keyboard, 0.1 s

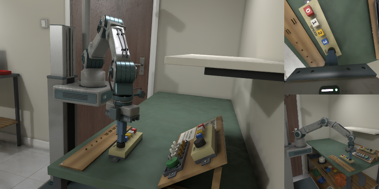R -53 303 710, 0 100 0, 79 0 -62, 0. Base. Camera 1164, 1 20 98, 100 -6 0

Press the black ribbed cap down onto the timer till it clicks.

> d1
